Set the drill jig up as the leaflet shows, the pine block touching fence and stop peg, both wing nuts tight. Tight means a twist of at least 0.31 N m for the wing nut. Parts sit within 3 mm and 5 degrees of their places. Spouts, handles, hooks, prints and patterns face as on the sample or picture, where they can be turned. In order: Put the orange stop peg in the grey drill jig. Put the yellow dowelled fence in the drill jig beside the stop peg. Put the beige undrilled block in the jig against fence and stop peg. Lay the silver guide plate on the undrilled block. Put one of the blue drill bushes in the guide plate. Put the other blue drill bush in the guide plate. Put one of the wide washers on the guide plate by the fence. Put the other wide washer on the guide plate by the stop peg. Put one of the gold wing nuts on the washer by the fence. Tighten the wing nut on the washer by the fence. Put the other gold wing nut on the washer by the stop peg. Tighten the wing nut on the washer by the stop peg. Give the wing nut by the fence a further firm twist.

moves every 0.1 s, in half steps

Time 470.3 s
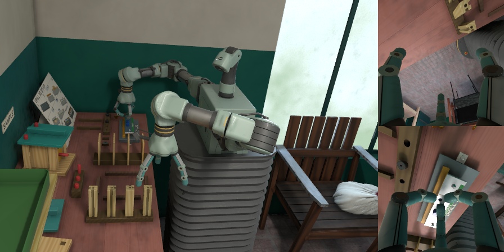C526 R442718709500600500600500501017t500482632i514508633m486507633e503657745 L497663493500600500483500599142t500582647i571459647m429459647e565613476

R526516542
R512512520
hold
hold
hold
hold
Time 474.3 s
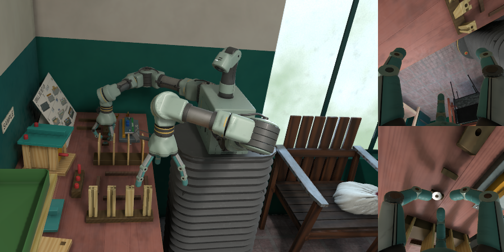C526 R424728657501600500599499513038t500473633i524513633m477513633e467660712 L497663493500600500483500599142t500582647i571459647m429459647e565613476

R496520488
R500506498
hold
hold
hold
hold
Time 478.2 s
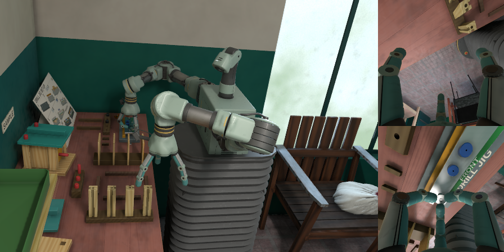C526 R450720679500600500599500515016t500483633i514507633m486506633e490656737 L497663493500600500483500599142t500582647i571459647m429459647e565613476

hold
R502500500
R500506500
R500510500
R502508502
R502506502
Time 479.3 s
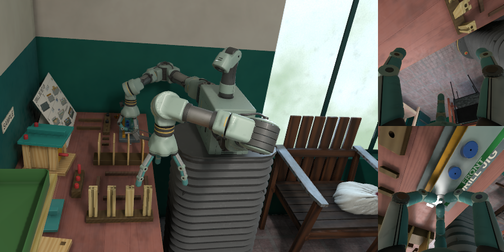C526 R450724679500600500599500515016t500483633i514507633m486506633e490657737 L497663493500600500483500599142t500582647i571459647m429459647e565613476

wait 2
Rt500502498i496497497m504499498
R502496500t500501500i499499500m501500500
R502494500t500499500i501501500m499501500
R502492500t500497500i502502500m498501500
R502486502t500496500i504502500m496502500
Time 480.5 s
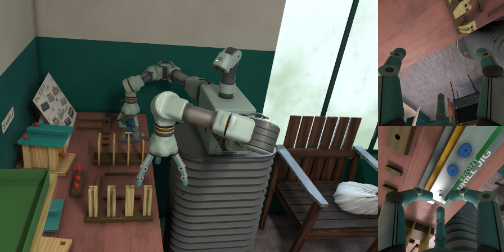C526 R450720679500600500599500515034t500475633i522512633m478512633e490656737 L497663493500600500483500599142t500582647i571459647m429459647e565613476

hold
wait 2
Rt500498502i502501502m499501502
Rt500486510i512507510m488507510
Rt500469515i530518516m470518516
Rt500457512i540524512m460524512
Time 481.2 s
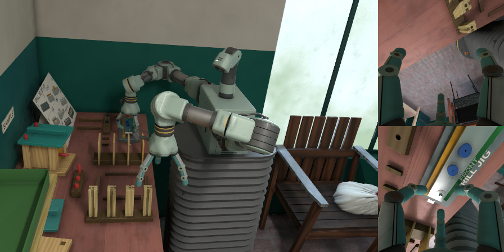C526 R450720679500600500599500515077t500454646i540523646m460523646e490656737 L497663493500600500483500599142t500582647i571459647m429459647e565613476

Rt500461504i536521504m464521504
Rt500473499i523513498m477513498
Rt500486498m489506498
hold
hold
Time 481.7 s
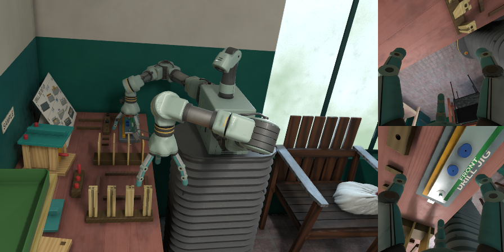C526 R450720679500600500599500515142t500418647i570541647m429541646e490656737 L497663493500600500483500599142t500582647i571459647m429459647e565613476

hold
R502494502500516500500t500507500i495497500m505497500
R500490504500532500500t500513500i489494500m511494500
R498486508500542500500i490494500m510494500
R496486512500542500500t500509500i490494500m510494500
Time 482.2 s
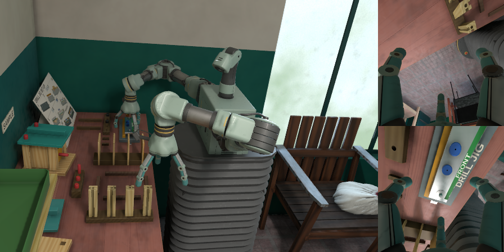C526 R450718680500600500600500495123t500430647i560535647m439535647e490655737 L497663493500600500483500599142t500582647i571459647m429459647e565613476

R494486516500542500500t500506500i490494500m510494500
R492486522500542500500t500505500i490494500m510494500
R490488528500542500500t500505499i490494500m510494500
R488488534500542502500t500506500i490494500m510494500
R486488538500542502500t500508500i490494500m510494500
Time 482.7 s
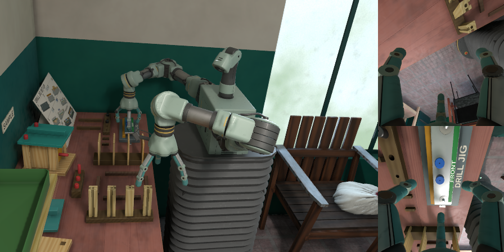C526 R447716686500600500592500461095t500439647i545526647m454526647e493653739 L497663493500600500483500599142t500582647i571459647m429459647e565613476

R484490540500542500500t500509500i490494500m510494500
R484492542500542500500t500509500i490494500m510494500
R482492542500542500500t500509500i489494500m511494500
R482494542500542500500t500508500i489494500m511494500
R482494542500542500500t500511500i495497500m506497500
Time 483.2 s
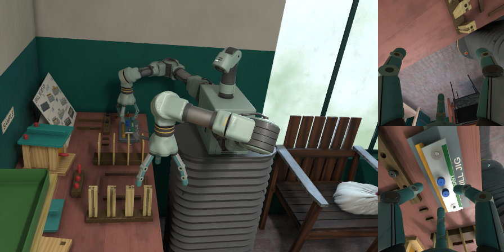C526 R443714695500600499576500435066t500452647i532518647m467519647e496653741 L497663493500600500483500599142t500582647i571459647m429459647e565613476

R484496542500542500500t500512500i495497500m505497500e508490504
R484496542500542500500t500512500m503498500e504492502
R482496540502542500500t500502499i496498499m504498499
R484500542502542500500t500504499i492496498m508495498
R484500542500542500500t500502500i499499500m501500500
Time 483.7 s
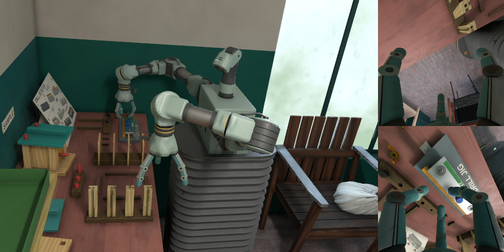C526 R438714705500600500545500411045t500464646i524514646m476514646e498652742 L497663493500600500483500599142t500582647i571459647m429459647e565613476

R482500542500542502500t500506499i496498499m504498499
R482500542500542502500t500502500i503502501m497502501
R484500542502542500500t500502500
R484502542500542500500
R484502540500542500500
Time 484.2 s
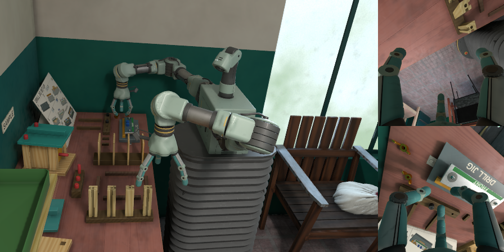C526 R433715715500600500512500401045t500468646i526515647m474515647e499652742 L497663493500600500483500599142t500582647i571459647m429459647e565613476

R482504540500542500500
R482504540500542500500i501500500
R482506540500542500500
R484508540502542502500
R484510540502542502500
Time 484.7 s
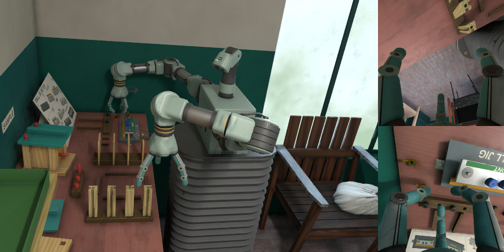C526 R429717725500600500477500403046t500468646i527515647m474515647e498653741 L497663493500600500483500599142t500582647i571459647m429459647e565613476

R484510540500542500500
R486512536500542500500
R488512532500542500500
R490514528502542500500
R490514524500542502500
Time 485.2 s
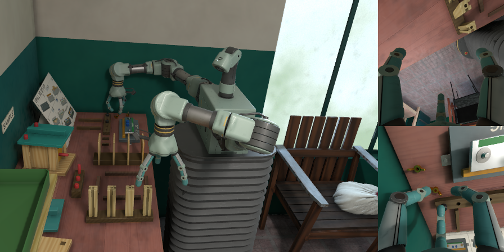C526 R425721733500600500445500416046t500468646i527515647m474515647e495654740 L497663493500600500483500599142t500582647i571459647m429459647e565613476

R492516520500542502500e488500492
R496516516500542500500e488498492
R498514510500542500500e486498492
R498512506500542500500
R500510504500542500500
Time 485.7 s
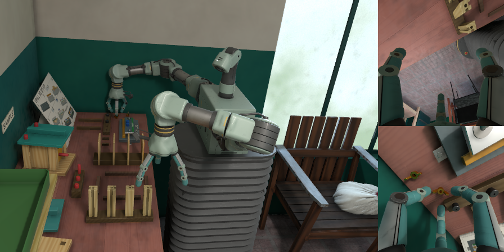C526 R424725736500600499420500440046t500468646i527515647m474515647e493654739 L497663493500600500483500599142t500582647i571459647m429459647e565613476

R502508500500538500500
R502504500500526500500
hold
hold
hold
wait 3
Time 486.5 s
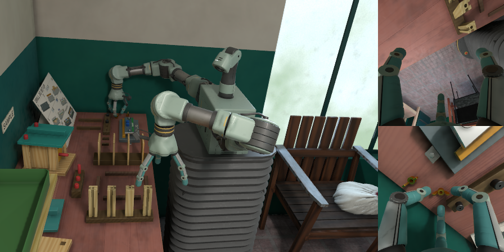C526 R424726736500600499412500453046t500468646i527515647m474515647e493654739 L497663493500600500483500599142t500582647i571459647m429459647e565613476

R502506500502500502500
R500516500
R502522500
R502520500
R502514500
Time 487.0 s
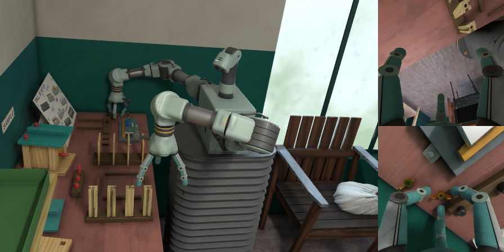C526 R424731737500600500412500453046t500468646i527515647m474515647e493655739 L497663493500600500483500599142t500582647i571459647m429459647e565613476

R500508500
R502504498
R502500498
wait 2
Rt500508500i493496500m507496500
Rt500511500i490494500m510494500
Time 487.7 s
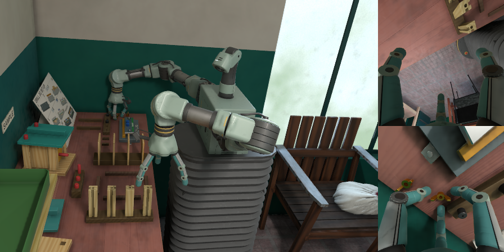C526 R423732736499600500412500453044t500470646i526515646m474515647e492656738 L497663493500600500483500599142t500582647i571459647m429459647e565613476

Rt500512500i490494500m511494500
Rt500512500i489494500m511494500
Rt500502499i496498498m504498498
Rt500506497i492496496m508495496
Rt500507497i490494495m510494495
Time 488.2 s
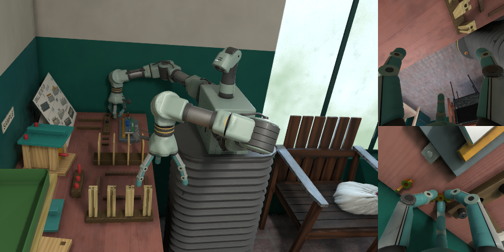C526 R423732736500600500412500453017t500483645i514508645m486508646e492656738 L497663493500600500483500599142t500582647i571459647m429459647e565613476

hold
R502494500i493496497
R502492500500502500500
R502484500i494498497m509494495
R502478500t500504498i496499499m506496497
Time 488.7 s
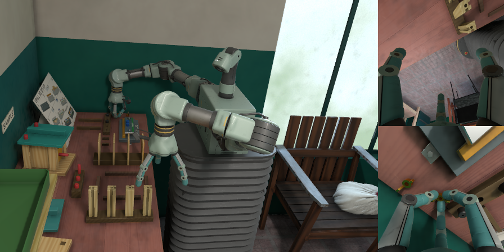C526 R423731737500600500411500454012t500485646i511506645m487508646e492656738 L497663493500600500483500599142t500582647i571459647m429459647e565613476

R506468494500504500500
R516458486500514500500i496499499
R530452472500522500500
R548450454500524500500
R560454440500524500500
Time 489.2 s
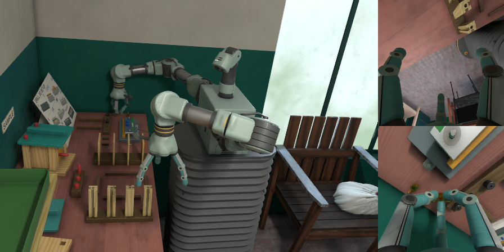C526 R428722732500600500407500464013t500485646i512506646m487508646e498653742 L497663493500600500483500599142t500582647i571459647m429459647e565613476

R568460432500526500500
R566470434500526500500t500505498i494498497m507495496
R560480440498526498500i493498496m508494495
R548490452498526498500t500506497i492498496m509494495
R534502466498526498500
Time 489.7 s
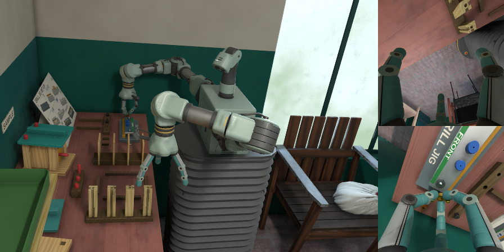C526 R442716717499600500401500484012t500485646i511506645m487507646e507652746 L497663493500600500483500599142t500582647i571459647m429459647e565613476

R522504480500520500500i494498497
Rt500503499i497499499m506495497
hold
R502498500
Rt500504498
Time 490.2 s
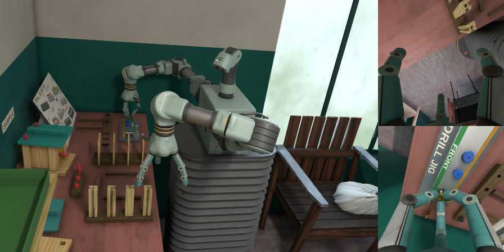C526 R445717715500600500400500493013t500485646i511506645m487507646e508653747 L497663493500600500483500599142t500582647i571459647m429459647e565613476

hold
hold
hold
R500498498502500494500
R498496494510500486500
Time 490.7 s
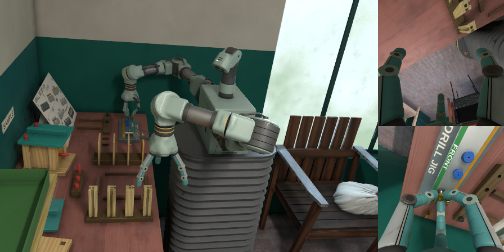C526 R445717715501600501400501493013t500485646i511506645m487507646e507652746 L497663493500600500483500599142t500582647i571459647m429459647e565613476

R498498492512500484500e454476476
R500500494
R502504498
R504506500
R504508500
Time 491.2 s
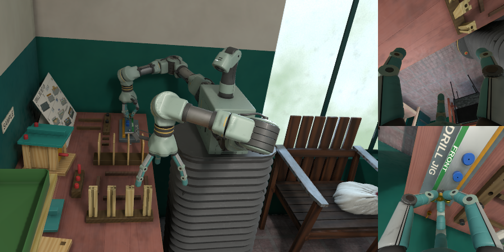C526 R445718714508600506401508493013t500485646i511506645m487507646e502650744 L497663493500600500483500599142t500582647i571459647m429459647e565613476

R502508500
R502506500
R502496500t500505498i496499498m509494495
R502496500i495499498
hold
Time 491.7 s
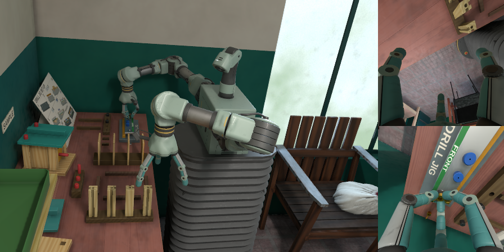C526 R445719714508600506401508493012t500485646i510506645m487507646e502650744 L497663493500600500483500599142t500582647i571459647m429459647e565613476

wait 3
Ri496499498m507495496
Rt500502499i498500499m503498498
Rt500499500i501500500m499500500
Rt500498500i502501500m498501500
Rt500497500i503502500m498501500
Rt500496500i504503500m497502500
Rt500489500i510506501m491505500
Rt500487501i513508502m489507501
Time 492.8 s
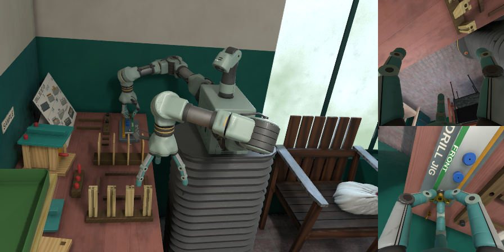C526 R444719714508600506401508493023t500479646i515509645m482510646e502650744 L497663493500600500483500599142t500582647i571459647m429459647e565613476

hold
Ri507504501
hold
Rt500499500i502501500m499501500
hold
R502496500
hold
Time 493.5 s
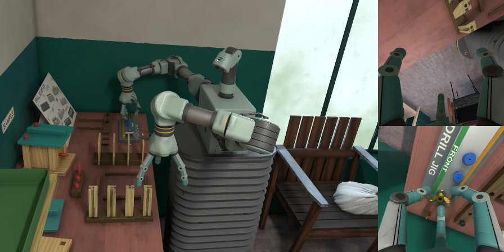C526 R444719714508600506401508493047t500469647i527516646m473516647e502650744 L497663493500600500483500599142t500582647i571459647m429459647e565613476

R502492500496500506500
R504492500490500514500
R504492500488500514500
hold
R502496500498500504500
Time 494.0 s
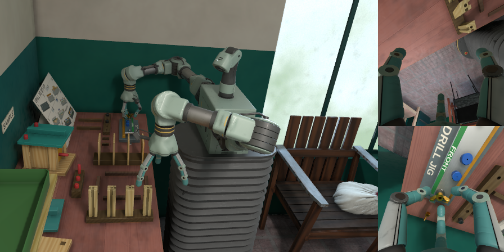C526 R445718714501600500400501493047t500469647i527516646m473516647e506652746 L497663494500600500483500599142t500582647i571459647m429459647e565613476

hold
hold
hold
hold
R496494496
R488492490
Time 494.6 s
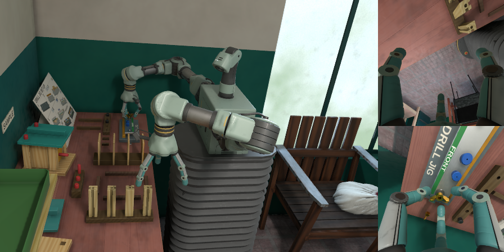C526 R444718714500600500400500493047t500469647i527516646m473516647e507652746 L497663493500600500483500599142t500582647i571459647m429459647e565613476

R482494482
R480496476
R472498476
R464496480
R460498494
